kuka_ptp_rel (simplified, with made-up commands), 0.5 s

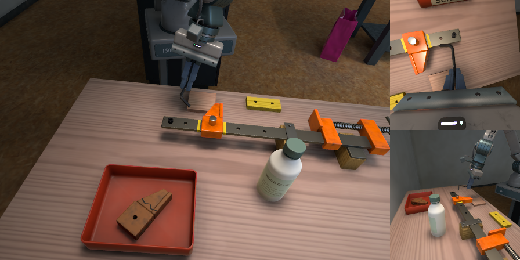R joints 36 27 45 113 -50 50 -117, 546 -61 98, 16 -28 -95, -42 -89 19, 5. Torso joints 468. Camera 1030 -160 475, -65 18 -74, 20 98 5

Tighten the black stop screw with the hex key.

PTP_REL {A1 -12.01, A2 4.33, A3 -10.33, A4 5.15, A5 -37.07, A6 15.60, A7 -7.01}
GRIP(0.0)
